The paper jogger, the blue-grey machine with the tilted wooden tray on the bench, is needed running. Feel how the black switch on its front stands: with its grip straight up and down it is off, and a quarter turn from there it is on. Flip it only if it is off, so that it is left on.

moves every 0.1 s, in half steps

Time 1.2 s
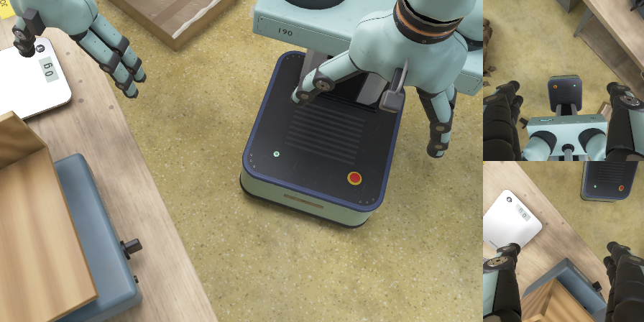C565 R444652359500600500595500469152t500408677i515590678m485590678e479565439 L547629327500600500405500531152t500592677i515409678m485409678e619561379

hold
L497502500498502501500t500496500i500504500m500504500
L492506499497502502500t500493500i500508500m500508500
L485514496492504506500t500490500i500510500m500510500
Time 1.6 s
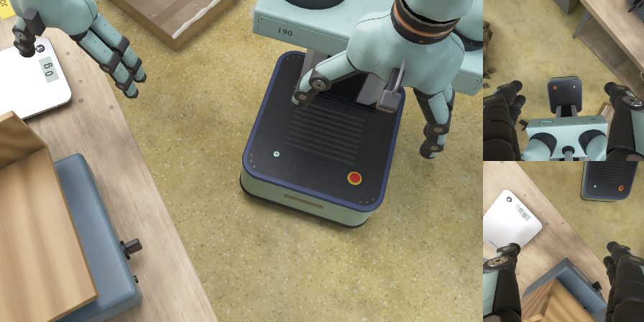C565 R444652359500600500595500469152t500408677i515590678m485590678e479565439 L546630326499600498405499532148t500586677i515416678m485416678e619561379

L476524495490508510500t500490500i500510500m500510500
L467530492485512514500t500491500i500510500m500510500
L460536490480514517500t500493500i500510500m500510500
L454542489479514518500t500494500i500510500m500510500
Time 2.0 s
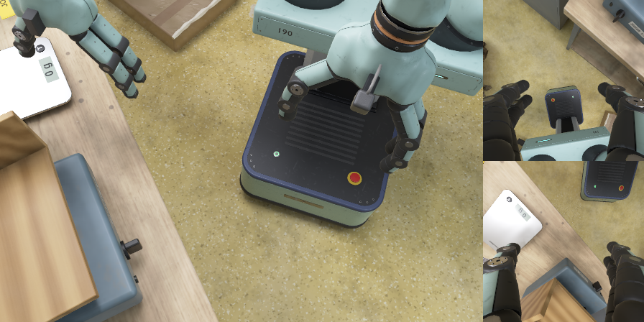C565 R444652359500600500595500469152t500408677i515590678m485590678e479565439 L538637324488599488409494540123t500575677i515429678m485429678e621560380

L452546489477516520500t500494500i500510500m500510500
L449548488476516521500t500493500i500511500m500511500
L449546488476516521500t500493500i500511500m500511500
L449546488476518521500t500492500i500511500m500511500
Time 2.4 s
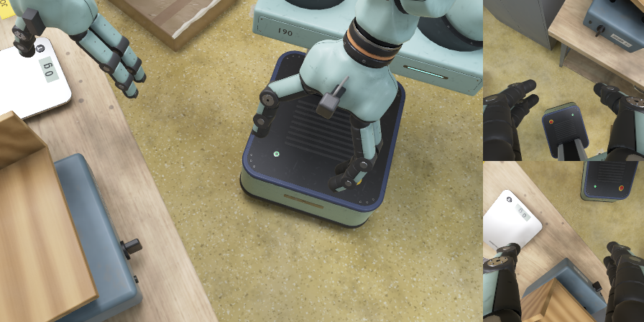C565 R444652359500600500595500469152t500408677i515590678m485590678e479565439 L527647321473593474415490552102t500566677i515442678m485442678e621560380

L449546486477518522500t500492500i500511500m500511500
L449546486477516522500t500492500i500511500m500511500
L449548486476516521500t500491500i500511500m500511500
L448546487476516521500t500491500i500512500m500512500
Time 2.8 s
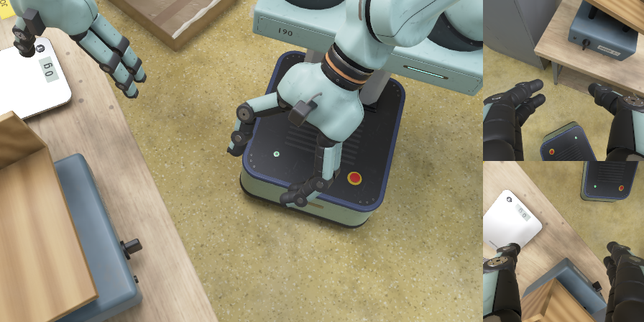C565 R444652359500600500595500469152t500408677i515590678m485590678e479565439 L516657318456582463424488564078t500556677i515456678m485456678e618561380

L449546486476516521500t500491500i500512500m500512500
L455540486479516518500t500491500i500512500m500512500
L463534490484514515500t500490500i500512500m500512500
L470528490487510512500t500489500i500511500m500511500
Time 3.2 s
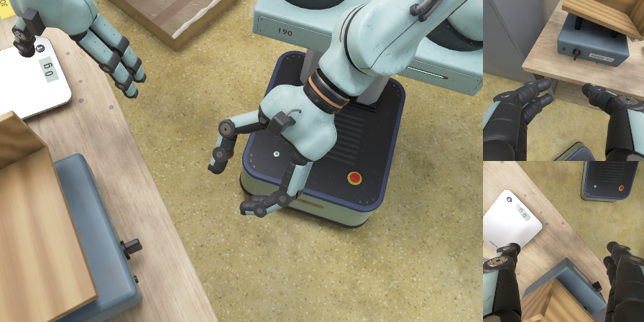C565 R444652359500600500595500469152t500408677i515590678m485590678e479565439 L506665315443571459432488573051t500544677i515470678m485470678e607562383

L473524490487508512500t500489500i500506500m500506500
L466526488484510515500t500489500i500504500m500504500
L458532487480514517500t500489500e404536539
L451536482478514517500t500494500e411548514
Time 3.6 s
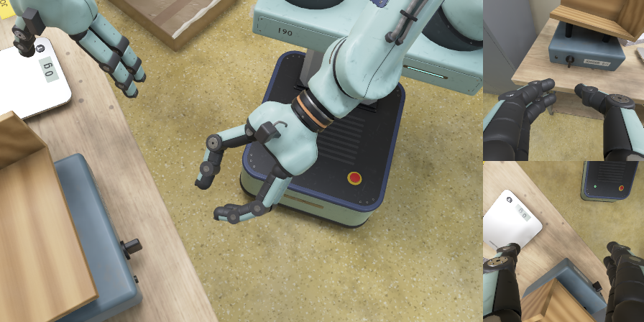C565 R444652360500600500595500469152t500408677i515590678m485590678e479565439 L498671313432560456440490580032t500530677i515475678m485475678e589567392

L452538476476514518500t500494500e413558500
L452538479477514520500t500496499i500502499m500502499e420564493
L451536482479514518500i500500499m500500499e433564480
L457532482482512516500e446560475
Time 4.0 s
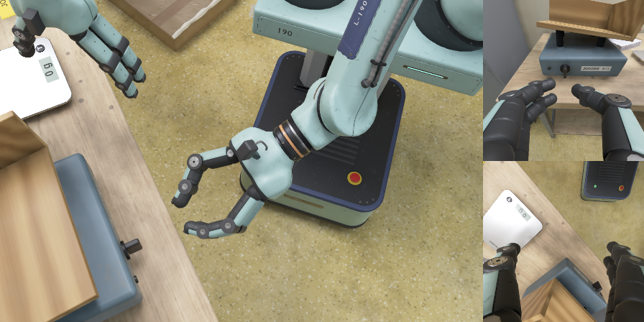C565 R444652359500600500595500469152t500408677i515590678m485590678e479565439 L487678308422544456450496586027t500526676i515477678m485476678e573579390

L464524482484510515500i500499500m500499500e460552473
L475518486488508511500e473540478
L483510490493506508500
L491506494495504504500
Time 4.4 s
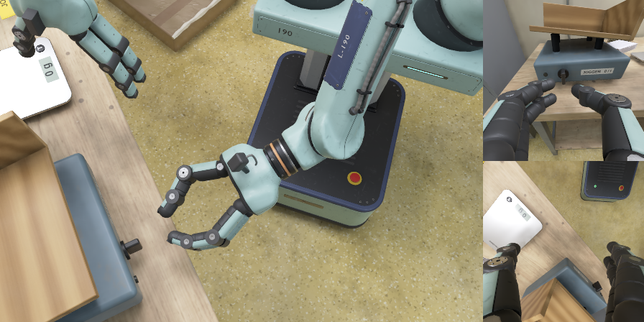C565 R444652359500600500595500469152t500408677i515590678m485590678e479565439 L482681306417535457454500589027t500526676i515476678m485476678e567588386

hold
hold
hold
L485502494
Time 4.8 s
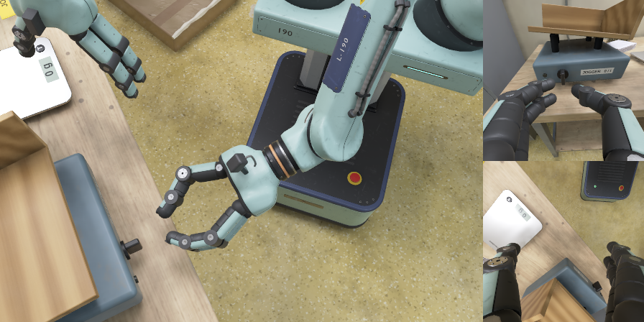C565 R444652359500600500595500469152t500408677i515590678m485590678e479565439 L482681306416534457455500589027t500526676i515476678m485476678e566589385

L468506484501500502500
L459512478
L459514478
L461512482e480530493
